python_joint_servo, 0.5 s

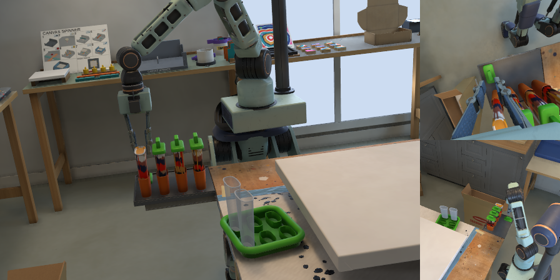R joints 33 32 -37 102 23 54 -77, 259 -429 110, -1 0 -100, 6 100 0, 26. Torso joints 247. Base. Camera 1758 -414 632, -94 13 -33, 17 98 -10
arm.servo_j([0.580, 0.556, -0.650, 1.785, 0.401, 0.939, -1.343])
arm.gripper.move(0.026)
torso.move(0.247)
base.move(0.000, 0.000, 0.000)

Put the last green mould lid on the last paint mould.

arm.servo_j([0.610, 0.619, -0.609, 1.820, 0.451, 0.842, -1.380])
